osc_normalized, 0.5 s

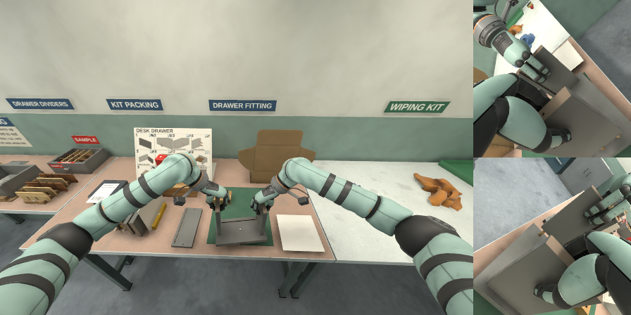R 474 -74 138, 0 1 -100, -13 99 1, 9, tips 13 28 104, 18 49 105, 3 50 105. L 457 75 176, -2 1 -100, -16 99 1, 10, tips 12 -25 104, 18 -46 105, 3 -48 106. Base. Camera 127 3 630, 81 3 -59, 3 -100 0

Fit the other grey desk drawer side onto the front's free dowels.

[-0.003, 0.000, 0.001, 0.000, 0.000, 0.000, 1.00, 0.000, 0.000, 0.000, 0.000, 0.000, 0.000, 0.000, 0.000, 0.000, -0.012, -0.002, -0.018, -0.031, -0.031, 0.026, 1.00, 0.000, 0.000, 0.000, 0.000, 0.000, 0.000, 0.000, 0.000, 0.000, 0.000, 0.000, 0.000]
